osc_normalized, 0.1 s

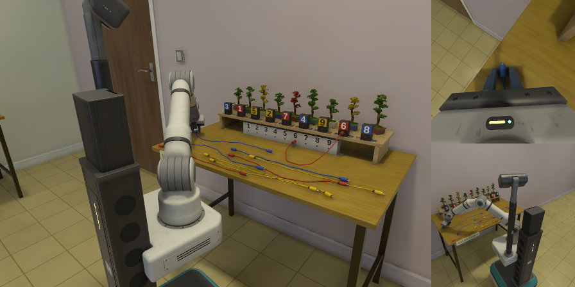R 553 601 18, 38 43 -82, 76 -65 1, 26. Base. Camera -370 -766 568, 57 74 -36, 78 -63 -4

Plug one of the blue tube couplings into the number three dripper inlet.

[0.000, 0.000, 0.000, 0.000, 0.000, 0.000, 0.52, 0.000, 0.000, 0.000]
